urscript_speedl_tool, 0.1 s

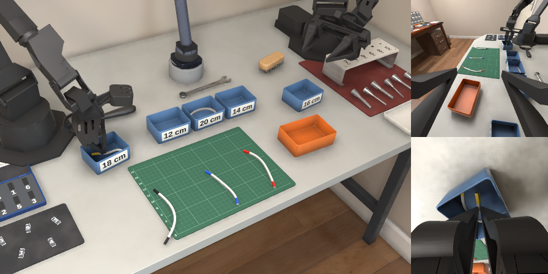R -193 739 792, 30 95 4, -23 4 97, 2. L 292 573 968, -66 37 -66, -67 11 73, 66. Camera 773, 3 66 75, 100 -5 0

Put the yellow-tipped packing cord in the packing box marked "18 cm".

speedl(in_tool([0.003, 0.001, 0.004, 0.00, 0.00, 0.00]), a=5) # right
rq_move(253) # right
speedl(in_tool([0.000, 0.000, 0.000, 0.00, 0.00, 0.00]), a=5) # left
rq_move(0) # left
